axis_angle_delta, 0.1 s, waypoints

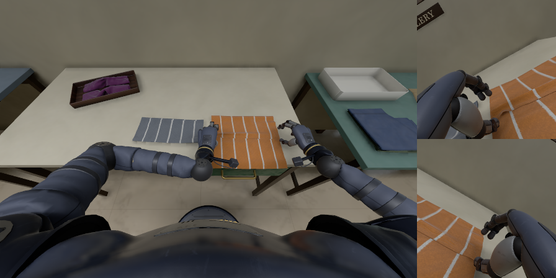R 479 -333 885, 56 21 -80, 81 4 58, 41, tips 15 19 124, 24 75 125, 6 75 125, -10 41 66, -22 39 59. L 471 -31 886, 57 -20 -80, -82 0 -58, 41, tips 15 -19 124, 24 -75 126, 6 -75 125, -10 -41 66, -21 -39 60. Base. Head 0 57. Camera 120 0 1403, 54 0 -84, 0 -100 0

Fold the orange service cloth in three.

right position: -0.3 0.1 0.5; rotation: 0.41 0.89 0.18 2.6; gripper: 4.5; thumb: 0.0 -0.2 0.0; index: 0.0 0.2 0.0; middle: 0.0 0.2 0.0; ring: 0.0 0.0 0.0; little: 0.0 -0.1 0.0
left position: -0.2 0.0 0.5; rotation: -0.38 0.91 -0.18 2.6; gripper: 4.5; thumb: 0.0 0.3 0.0; index: 0.0 -0.2 0.0; middle: 0.0 -0.2 0.0; ring: 0.0 0.0 -0.1; little: 0.0 0.0 0.0
base: 0.1 0.0 0.0
head: 0.4 -0.2
